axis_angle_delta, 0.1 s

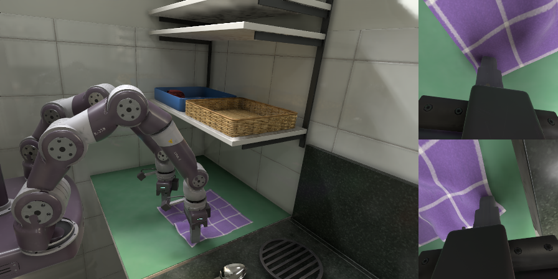R 443 -278 854, 4 -1 -100, -22 -98 0, 0. L 432 -73 853, 2 -1 -100, -58 -81 -1, 0. Base. Camera 100 -836 1415, 53 79 -33, 84 -54 6

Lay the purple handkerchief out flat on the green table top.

right position: -4.5 -0.2 -0.8; rotation: 0.09 0.72 -0.69 2.9
left position: -4.3 0.9 -0.8; rotation: 0.19 0.50 -0.85 2.9
base: 0.0 0.0 0.0
